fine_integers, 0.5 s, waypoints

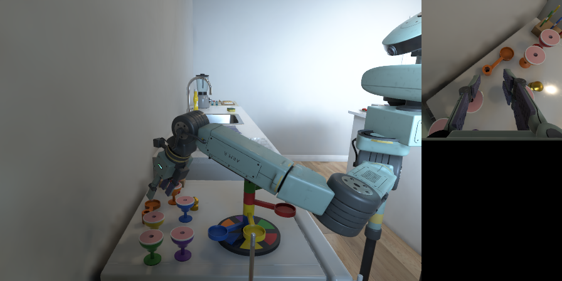R 873 35 966, 41 -37 -84, -67 -74 0, 46. Base. Camera 732 730 1292, -1 -97 -25, -100 1 0
87276,3461,96552,26416,-10119,7868,4559,0,0,0

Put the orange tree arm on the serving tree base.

91391,1696,93302,24491,-13378,7035,4559,-15,-26,-1
